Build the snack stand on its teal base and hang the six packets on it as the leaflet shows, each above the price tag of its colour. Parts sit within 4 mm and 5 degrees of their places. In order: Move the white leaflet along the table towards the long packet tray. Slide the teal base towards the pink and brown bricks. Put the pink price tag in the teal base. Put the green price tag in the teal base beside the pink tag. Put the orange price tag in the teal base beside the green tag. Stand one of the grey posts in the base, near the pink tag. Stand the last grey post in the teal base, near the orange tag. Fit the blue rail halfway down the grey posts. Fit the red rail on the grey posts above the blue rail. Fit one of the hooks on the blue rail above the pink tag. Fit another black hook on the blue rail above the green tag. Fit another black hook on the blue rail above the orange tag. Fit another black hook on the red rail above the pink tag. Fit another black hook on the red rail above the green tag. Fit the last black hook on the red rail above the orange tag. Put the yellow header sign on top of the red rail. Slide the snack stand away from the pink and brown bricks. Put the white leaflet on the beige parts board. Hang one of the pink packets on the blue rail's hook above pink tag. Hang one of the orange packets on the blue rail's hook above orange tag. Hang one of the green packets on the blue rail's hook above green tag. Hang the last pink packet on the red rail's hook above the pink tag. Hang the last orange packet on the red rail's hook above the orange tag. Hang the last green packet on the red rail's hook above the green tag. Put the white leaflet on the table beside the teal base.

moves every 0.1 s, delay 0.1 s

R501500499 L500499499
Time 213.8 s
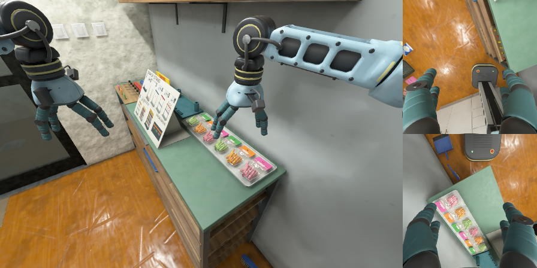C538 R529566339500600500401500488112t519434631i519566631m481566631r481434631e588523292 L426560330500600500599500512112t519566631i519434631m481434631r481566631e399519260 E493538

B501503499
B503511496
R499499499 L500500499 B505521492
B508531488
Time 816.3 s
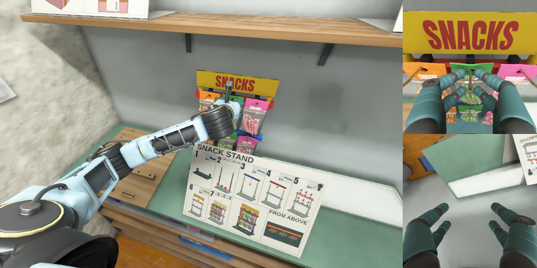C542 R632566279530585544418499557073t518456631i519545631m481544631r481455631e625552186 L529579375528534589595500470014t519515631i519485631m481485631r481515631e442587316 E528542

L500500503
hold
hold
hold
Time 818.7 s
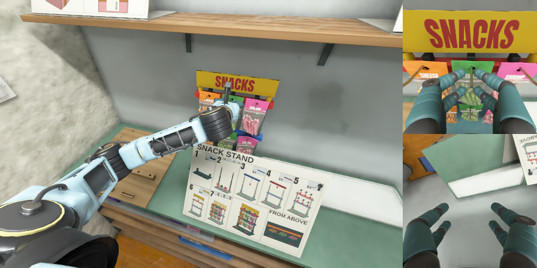C542 R632566279530585544418499557073t518456631i519545631m481544631r481455631e625552186 L527579374528534590595500470014t519515631i519485631m481485631r481515631e441588315 E528542

L492499477
L491500470
L492500466500500500500
L506500469
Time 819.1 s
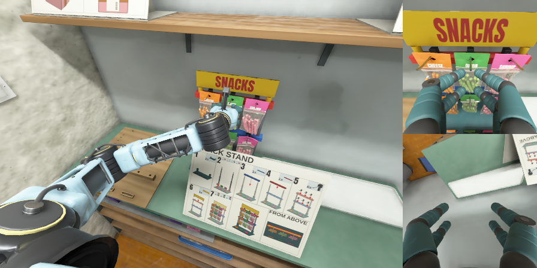C542 R632566279530585544418499557073t518456631i519545631m481544631r481455631e625552186 L525579365529534590595500470014t519515631i519485631m481485631r481515631e438588314 E528542

L523500475e529505502
L537499481e542504504
L541499485e547507500
L538499492e543510495
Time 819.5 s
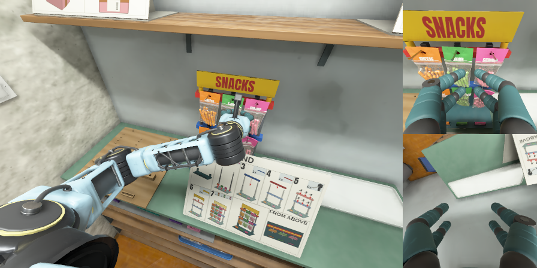C542 R632566279530585544418499557073t518456631i519545631m481544631r481455631e625552187 L534579357528534590595500470014t519515631i519485631m481485631r481515631e446591315 E528542

L532499501
L522499513
L513499522
L507499524
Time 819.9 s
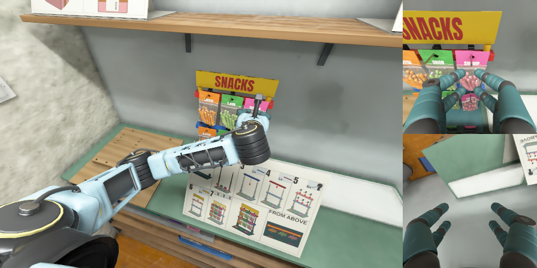C542 R632566279530585544418499557073t518456631i519545631m481544631r481455631e624552187 L545579358528534590595500470014t519515631i519485631m481485631r481515631e460592314 E528542

L505499521
L503500515
L501499509
L500499505
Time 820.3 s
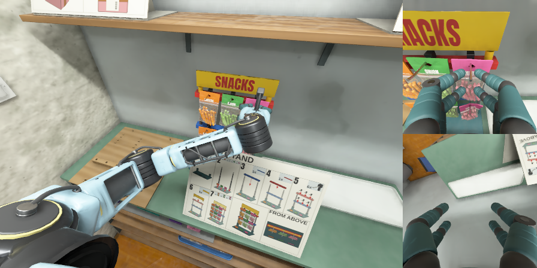C542 R632566279530585544418499557073t518456631i519545631m481544631r481455631e625552186 L548579365528534590595500470014t519515631i519485631m481485631r481515631e462591314 E528542

L499499504
L499500505
L500500505
L500499505
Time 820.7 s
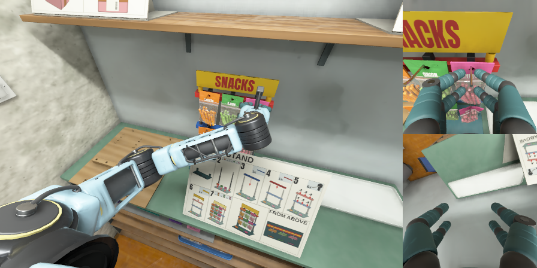C542 R632566279530585544418499557073t518456631i519545631m481544631r481455631e625552187 L548579367528534590595500470014t519515631i519485631m481485631r481515631e462591314 E528542

L500499504
L500499504
L500499503
L499499503
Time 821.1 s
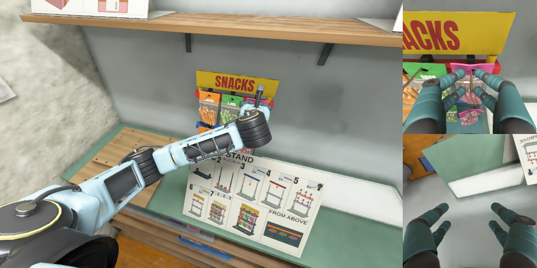C542 R632566279530585544418499557073t518456631i519545631m481544631r481455631e625552187 L549579369528534590595500470014t519515631i519485631m481485631r481515631e463590314 E528542

L499499503
L499500503
L499500502
L499500502e500496502
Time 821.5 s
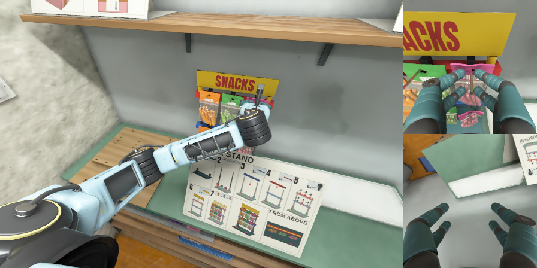C542 R632566279530585544418499557073t518456631i519545631m481544631r481455631e625552187 L549579370529534590595500470014t519515631i519485631m481485631r481515631e463590314 E528542

hold
L499499501
hold
hold
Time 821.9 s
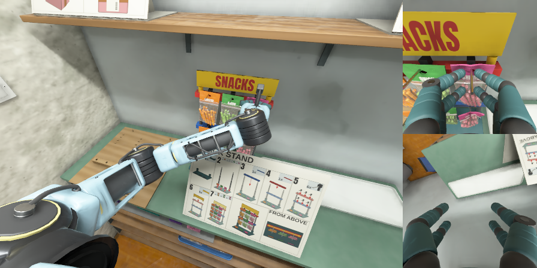C542 R632566279530585544418499557073t518456631i519545631m481544631r481455631e625552186 L549579371528534590595500470014t519515631i519485631m481485631r481515631e463589315 E528542

L498500498
L497500497
L497500495
L496499493
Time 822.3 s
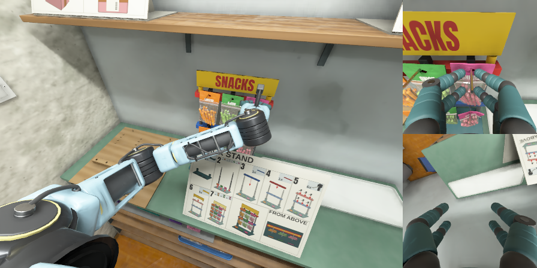C542 R632566279530585544418499557073t518456631i519545631m481544631r481455631e625552186 L549579370529534590595500470014t519515631i519485631m481485631r481515631e463589315 E528542

L496499491
L495499490
L495500489
L493500484
